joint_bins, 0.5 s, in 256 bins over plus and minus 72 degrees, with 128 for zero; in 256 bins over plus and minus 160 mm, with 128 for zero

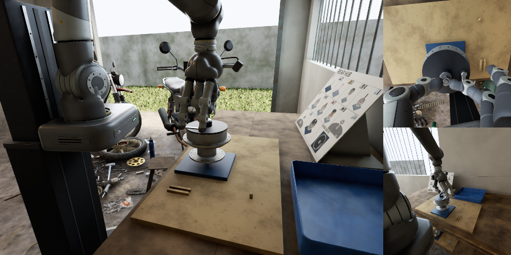R joints -68 -2 -67 128 -19 61 95, 430 -3 180, 0 0 -100, -33 -94 0, 11, tips 0 -20 159, 30 94 176, 0 14 160, -30 95 177. Torso joints 692. Camera 475 -635 361, -13 93 -33, 99 13 -3

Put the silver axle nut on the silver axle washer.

133 127 134 128 127 128 213 0 128 128 128 128 128 128 128 128 128 128 128 128 128
